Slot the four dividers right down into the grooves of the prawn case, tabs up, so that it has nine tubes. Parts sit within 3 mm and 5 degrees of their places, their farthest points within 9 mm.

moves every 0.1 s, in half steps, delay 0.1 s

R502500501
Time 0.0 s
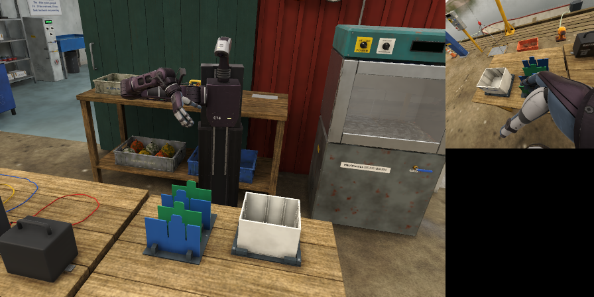C526 R479595532581558503477537410081t513490603i518589604m503590605r489590602l476588586e400588591

hold
Ri501500500r500491501l500498501
Rm501500500r500464495l502480506
Ri502500500m502500500r502447473l505455497
Rr502458456l506449473
Rr502481463l503469461
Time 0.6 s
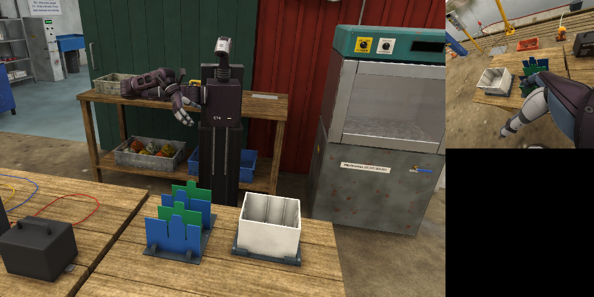C526 R479595532581558503477537410081t513490603i519589604m505590605r490542586l480553589e400588591

Rl501490471
Rl500500487
Rr500501496l501500495
R504496501
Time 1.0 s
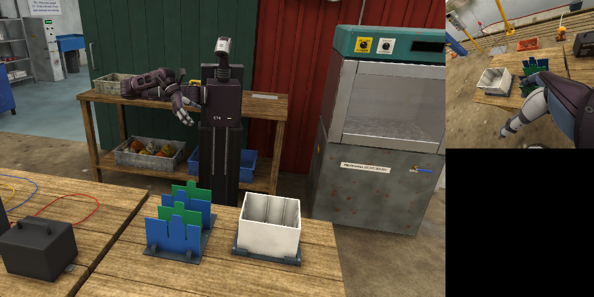C526 R479595532581558503477537410081t513489603i520589604m505590605r491533558l482532552e400588591

R504490501r500500498e500492500
R502482501e499482502
R502472501e497472503
R502464501e499464502
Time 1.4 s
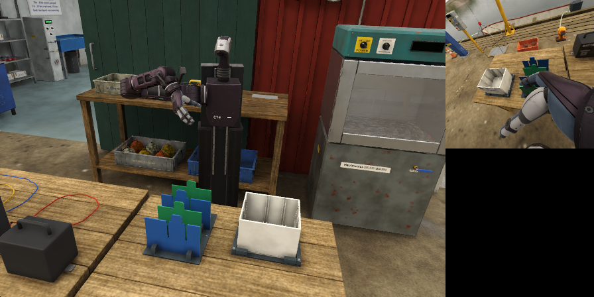C526 R479593532581558503477537410081t513489603i520589604m505590605r492534556l482532550e400584591

R503456503e499458502
R503450503e500452500
R503442503e500448500
R503440500e500448500
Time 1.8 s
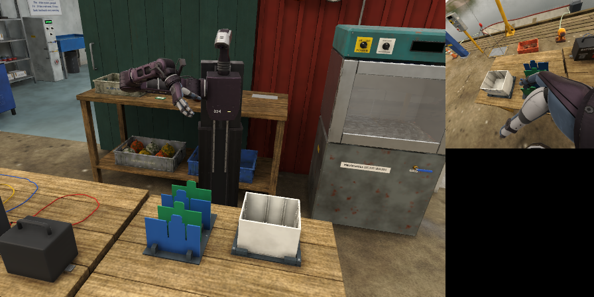C526 R479583532581558503477537410081t513489603i520589604m505590605r492533556l482532550e400575591

R503446500e500450500
R503448500e500450500
R502450501e499452502
R502452501e499452502
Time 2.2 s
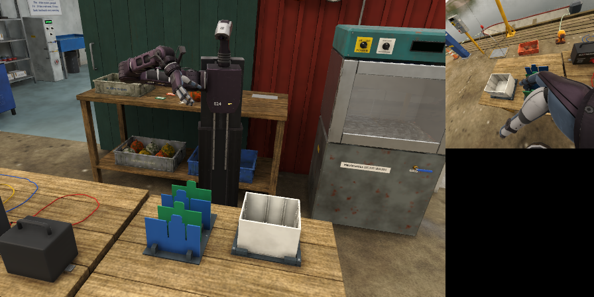C526 R479572532581558503477537410081t513489603i520589604m505590605r492533556l482532550e400564591

R503452503e499454502
R503452503e499454502
R503452503e499454502
R502450501e499452502
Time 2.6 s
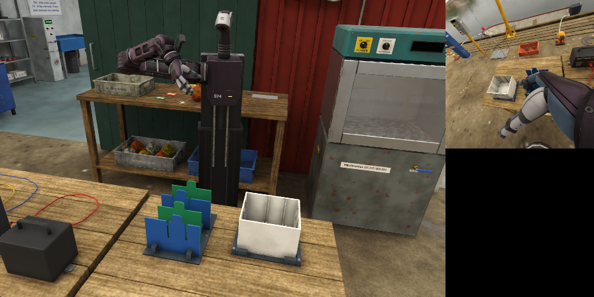C526 R479562532581558503477537410081t513489603i520589604m505590605r492533556l482532550e400554591

R503450500e499452502
R503450500e499452502
R503452503e499454502
R503454503e499454502
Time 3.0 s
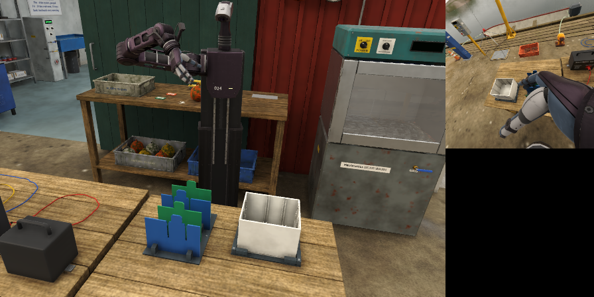C526 R479552532581558503477537410081t513489603i520589604m505590605r492533556l482532550e400544591

R502454501e497454503
R503452500e499452502
R503450500e499452502
R503450503e499452502
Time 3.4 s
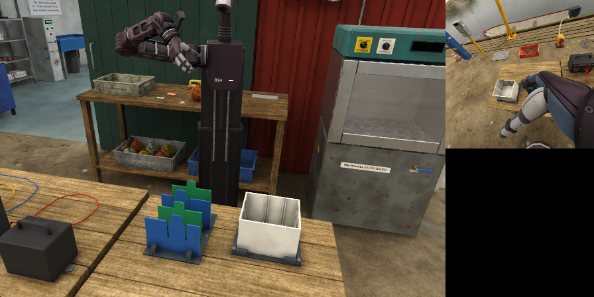C526 R479542532581558503477537410081t513489603i520589604m505590605r492533556l482532550e400535591

R503454503e497454503
R503452503e499452502
R502452501e499452502
R503452500e499452502
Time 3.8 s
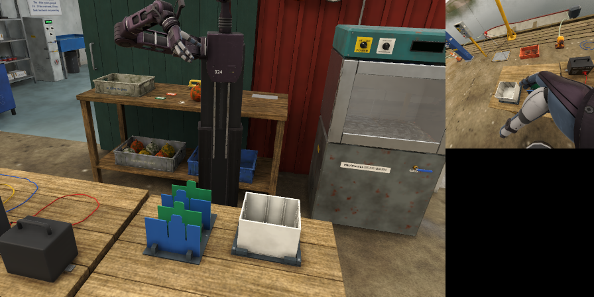C526 R479533532581558503477537410081t513489603i520589604m505590605r492533556l482532550e400525591

R504458501e497456503
R503466503e497462503
R503476503e497474503
R502486501e497486503
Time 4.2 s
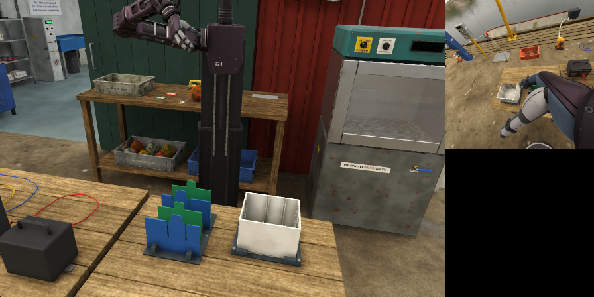C526 R479525532581558503477537410081t513489603i520589604m505590605r492533556l482532550e400517591

hold
hold
hold
hold
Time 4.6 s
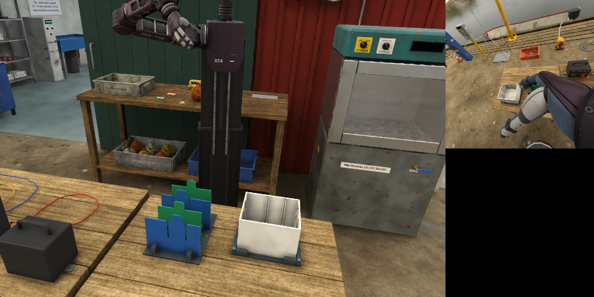C526 R479524532581558503477537410081t513489603i520589604m505590605r492533556l482532550e400516591

B501501500
B505504501
R504498501 B513509501
B521516502
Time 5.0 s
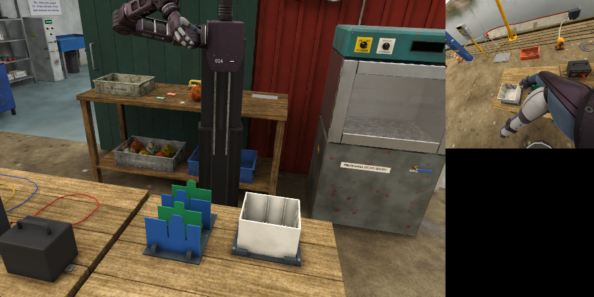C526 R481523531582558503477537410081t513489603i520589604m505590605r492533556l482532550e402516589

B529522503
B536527504
B544532505
B548536505
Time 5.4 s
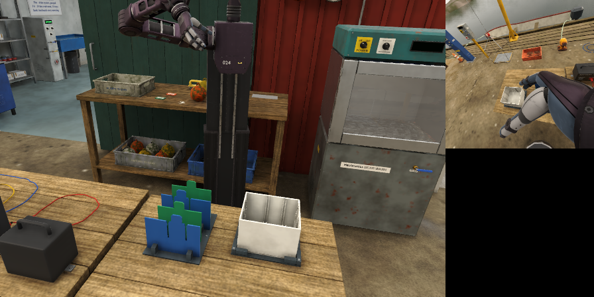C526 R494523517581558504478537410081t513489603i520589604m505590605r492533556l482532550e414516574

B552539506
B555541506
B556542506
B555542506
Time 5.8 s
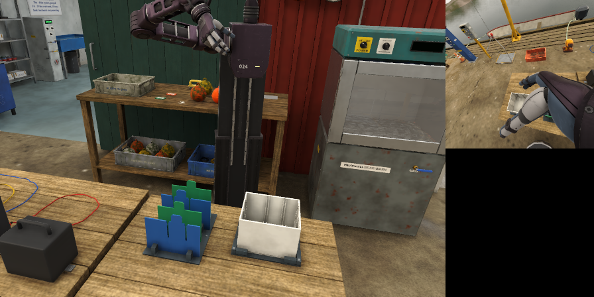C526 R515524494581558505480537409081t513489603i520589604m505590605r492533556l482532550e434516551

B555542506
B553540506
B549537505
B544533505
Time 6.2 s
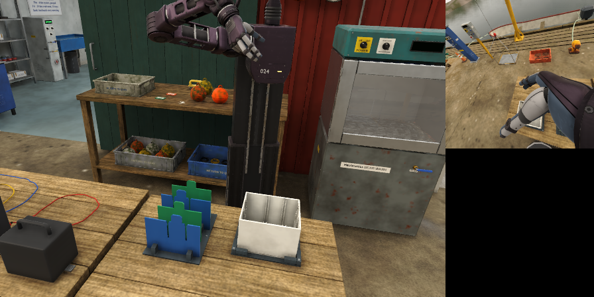C526 R536524473581558507481537409081t513489603i520589604m505590605r492533556l482532550e454516529

B539529504
B533524503
B525519502
B517513502
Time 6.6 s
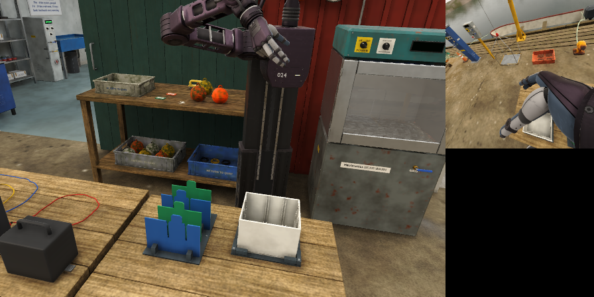C526 R550524459581558508482537409081t513489603i520589604m505590605r492533556l482532550e466516515

B509507501
hold
hold
hold
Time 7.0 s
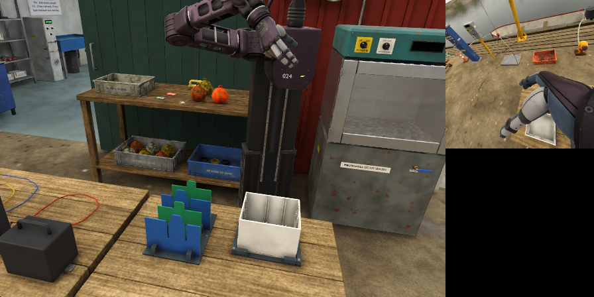C526 R551523458581558508482537409081t513489603i520589604m505590605r492533556l482532550e468516513

hold
hold
R499518494497498503500t500506501i500492501m500493500
R489538491495498506500t500512501i500485501m500488500
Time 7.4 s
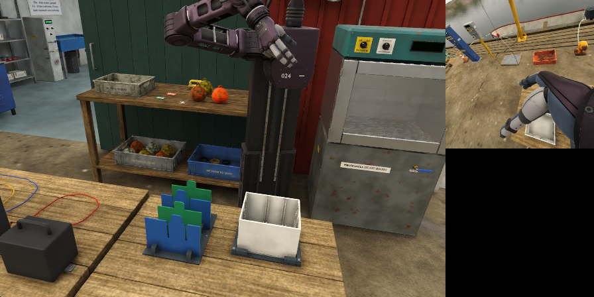C526 R551525458581559508482537409081t513491604i520587605m505588605r492533556l482532550e468517512

R477558487493496512500t500514501m500488500
R471572484490496515500t500512500i500489500m500488500
R468586479490496518500t500512500i500489500m500488500
R468596476489496520500t500513500i500488500m500488500
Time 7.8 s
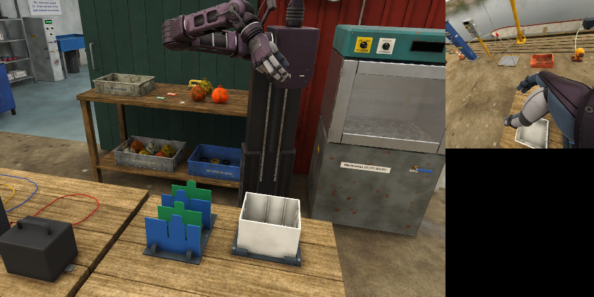C526 R545539454575566506482529406051t513507605i520569606m505572605r492533556l482532550e466522515

R466600475488496521500t500505500i500499500m500498500
R466600475488496521500t501518497i499493499m500492498r500501498l500501499
R462598477488496521500t500503500i500497500m500495500r500501500l500501500
R459600477489496520500t500505499i500495499m500496499
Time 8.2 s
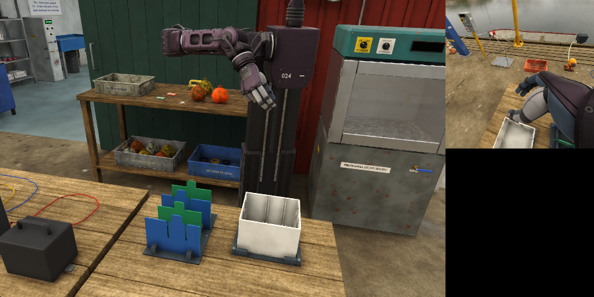C526 R537560448564577503482519404027t513522604i519561605m505562604r492534555l482533550e464528517

R455600479490498518500t501518495i499489498m500490498r500500498l500500499e492520509
R454598480492500516500t500497500i500501500m500500501r500499500l500499500e492516509
R449594484491500514500m500502501
R445592486494500511500i501506501r500500501l500500501
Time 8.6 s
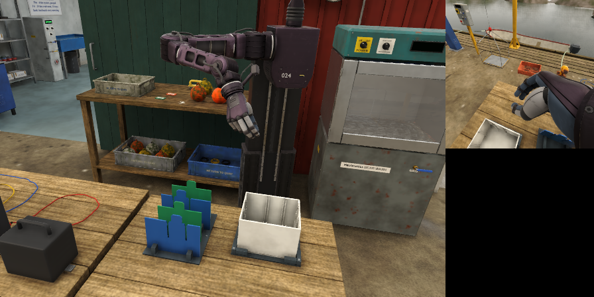C526 R527580444555583499481511402025t513523603i519559605m505560605r492533555l482532550e464532519

R439590489495500509500
R435588491494500511500t500498501
R431584495494500511500
R429582496493500512500
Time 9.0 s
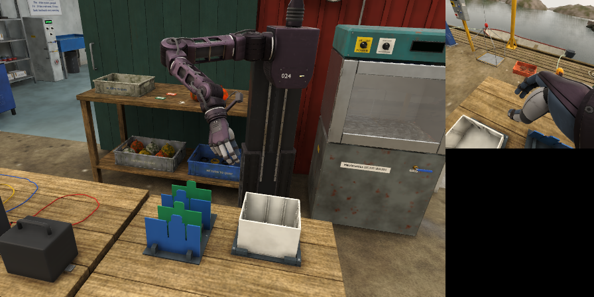C526 R514598442550587496481506402032t513517605i520561605m505561605r492534555l482533550e463536521

R425580500493500515500
R422576501493500515500
R419572504492500516500
R419570504490502518500
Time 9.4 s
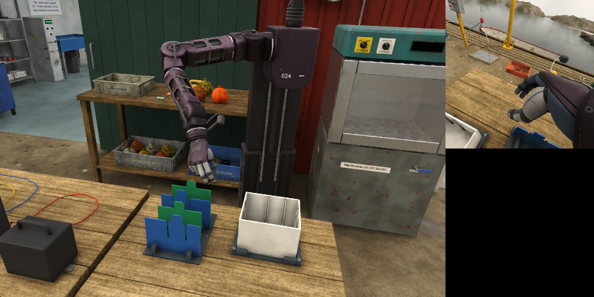C526 R497615442541591492481499402032t513517605i520561605m505561605r492534555l482533550e463540522

R418570505492502519500
R420570507492502519500
R425566506490502518500
R435562506492502516500
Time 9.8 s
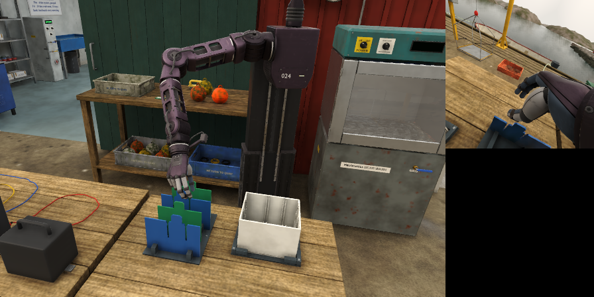C526 R480629442529595486481491402032t513517605i520561605m505561605r492534555l482533550e464547522

R454552506495502512500
R473540504496500507500
R487524503
R496512502
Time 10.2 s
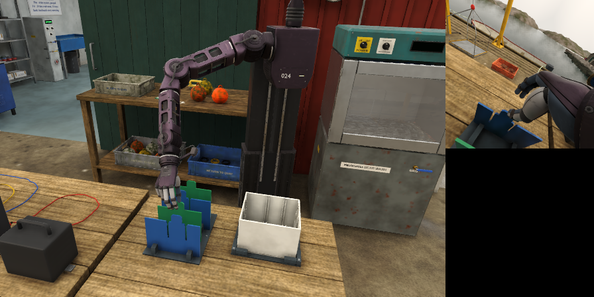C526 R473638443524596483482487402032t513517605i520561605m505561605r492534555l482533550e466555523

hold
hold
R504498501
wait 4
R505498504
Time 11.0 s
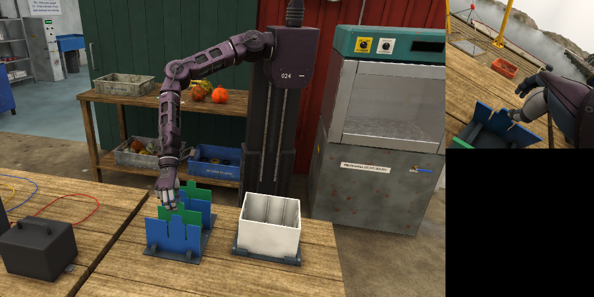C526 R473638443523596483482487403032t513517605i520561605m505561605r492534555l482533550e466555523

hold
hold
hold
R506510502t500506500i500495500m500495500
R510522500
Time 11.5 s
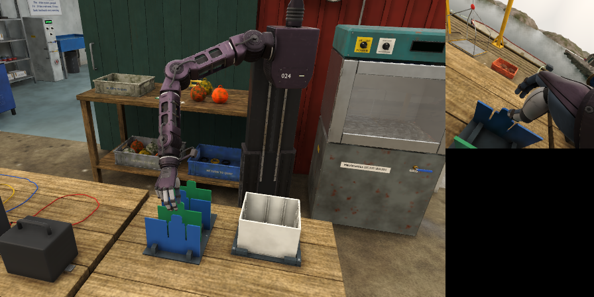C526 R473638443523596483482487403031t513517605i520561605m505561605r492534555l482533550e466556523

R510530500t500506500i500495500m500495500
R507530501t500505500i500495500m500495500
R507534501t500505500i500495500m500495500
R504538501t500505500i500495500m500495500
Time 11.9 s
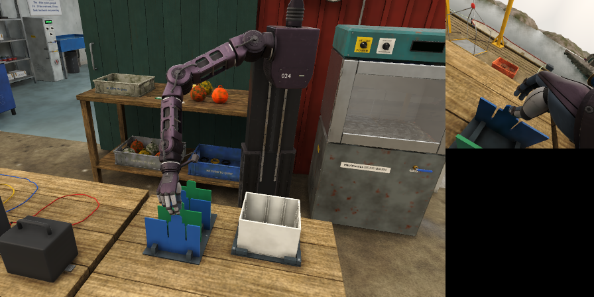C526 R474645443523596483482487403017t513525605i520554605m505554605r492534555l482533550e469562522

R502536501t500505500i500495500m500495500
R502530501t500505500i500495500m500495500
R502522501t499505500i500495500m500495500
R504514501t499506500i500495500m500495500
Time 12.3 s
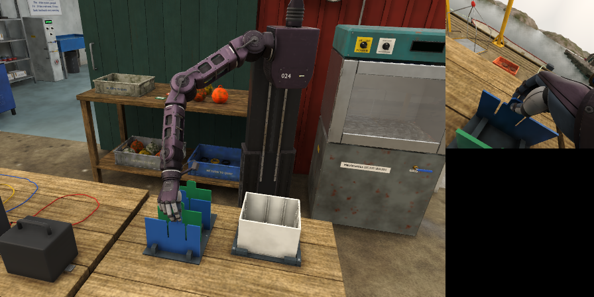C526 R474652443523596483482487403005t513531605i520548605m505548605r492534555l482533550e472567520

R504506501t500506500i500494500m500495500
R502502501t501509497i499496498m500497498
R502502501t503525488i497488494m499490494r500500498l501500498
R502504501t506537476i495482490m498483489
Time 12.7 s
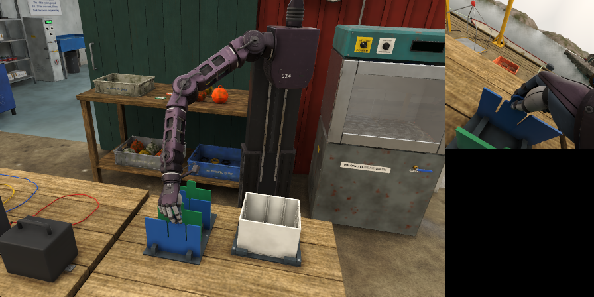C526 R474653443523596483482487403000t513533605i521546606m505546605r492534555l482533550e473568520

Rt507539472i494479488m498481487r500500497
Ri494478488m498480487l501500498
Rt506538474r500500498
Rr500500498l500500498
Rr500500498l500500498
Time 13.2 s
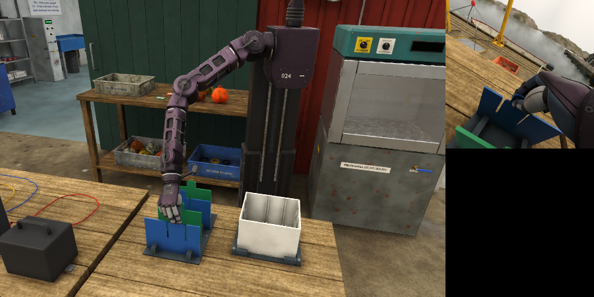C526 R474653443523596483482487403000t513536604i520546606m505545605r492534551l482533546e473568520

Rl501499499
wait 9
R503484503
R504466501
R508436499
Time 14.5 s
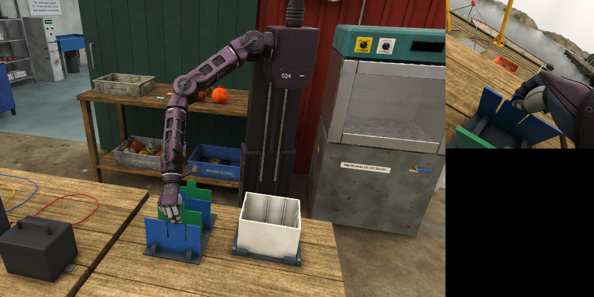C526 R474652443523596483482487403000t513535604i520546605m505545605r492534550l483532546e471566521

R516414500
R533398498
R547398497
R563402495500500500500
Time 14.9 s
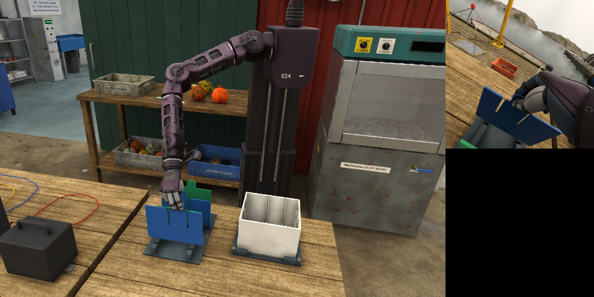C526 R478635442523596483481487403000t513535604i520546606m505545605r492534550l483532546e464553525

R572414497
R578426499
R574440501
R563456502e499488494
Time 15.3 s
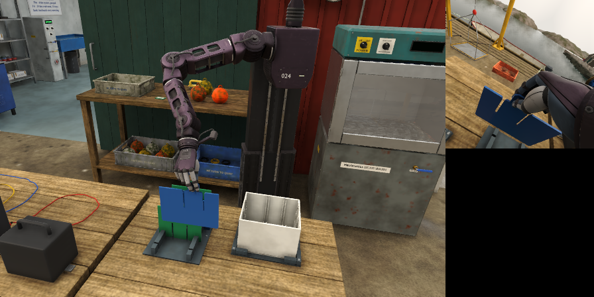C526 R492618442523596483481487403000t513535604i520546606m505545605r492534550l483532546e462548527

R549470504e502492491
R529486503
R516494503
hold
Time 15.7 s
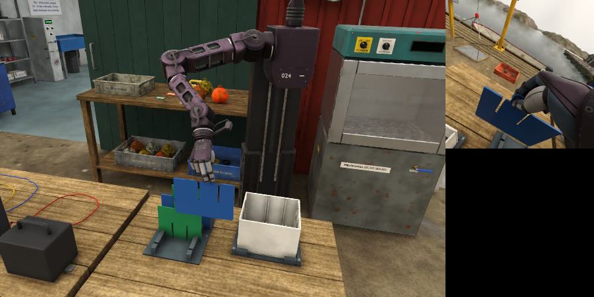C526 R500613442523596483481487403000t513535604i520546605m505545605r492534550l483532546e462547525

hold
hold
R517492504
R537484505
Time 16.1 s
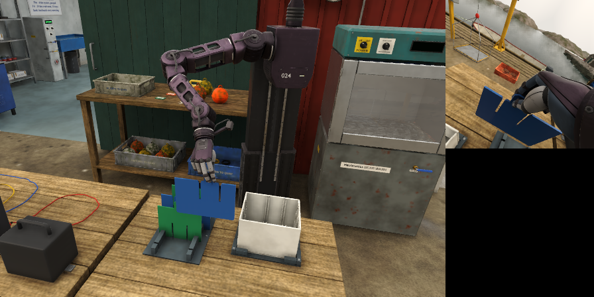C526 R501613442523596483481487403000t513535604i520546605m505545605r492534550l483532546e462547525

R561478508
R576476511499500502500
R588478515
R597482520499500502500
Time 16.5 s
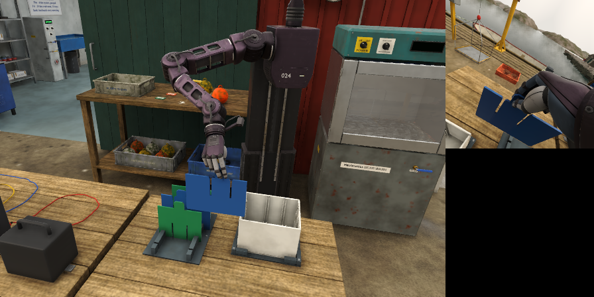C526 R513608444523596482481487403000t513535604i520546605m505545605r492534550l483532546e465550522

R599490524499500502500
R601498528499500502500e535538461
R600504533499500502500e541542459
R602506537499500502500e549548460
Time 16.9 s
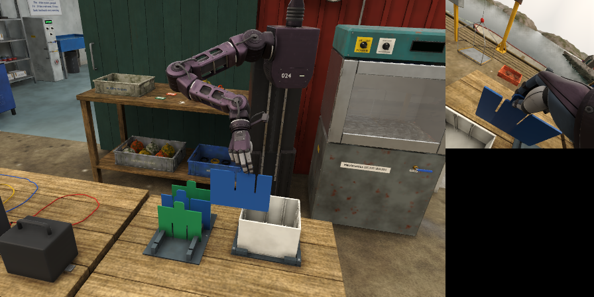C526 R533607449522596481481486403000t513535604i520546605m505545605r492534550l483532546e472558514

R598510539499500502500e553552463
R593512538e558552467
R574522532e550546477
R552530522e539536488
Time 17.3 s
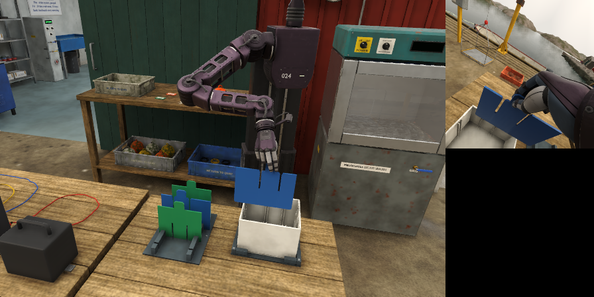C526 R552609456521596481481485403000t513535604i520546605m505545605r492534550l483532546e483569507

R527532512
R509526505
R500516503
R500508503
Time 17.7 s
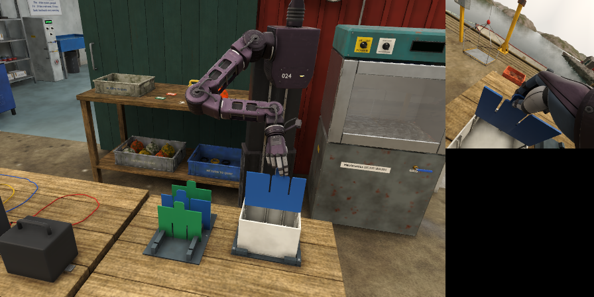C526 R556615458521596481481485403000t513535604i520546605m505545605r492534550l483532546e486572507

R502502501499500502500
hold
hold
hold
